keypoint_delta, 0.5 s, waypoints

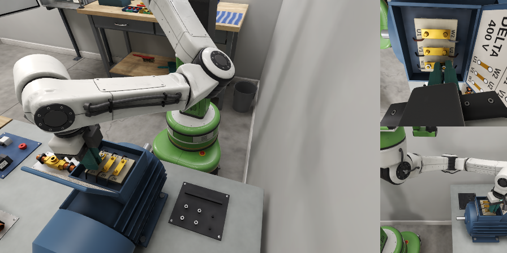R -235 404 276, 0 100 0, -9 0 -100, 9. Base. Camera 664, 0 71 70, 100 0 0

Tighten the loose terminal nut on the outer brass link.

R499499500517501477485501522 B500500500
